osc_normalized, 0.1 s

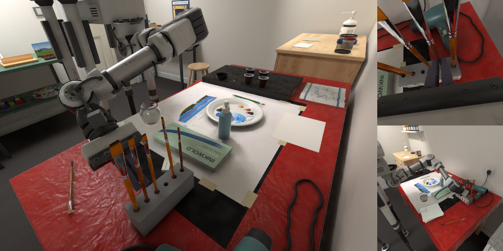R 731 -377 112, 78 -3 -63, -3 -100 1, 7. Base. Camera 975 -490 417, -55 62 -56, 77 64 -4

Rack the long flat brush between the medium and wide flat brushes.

[0.000, 0.000, 0.000, 0.000, 0.000, 0.000, 0.61, 0.000, 0.000, 0.000]
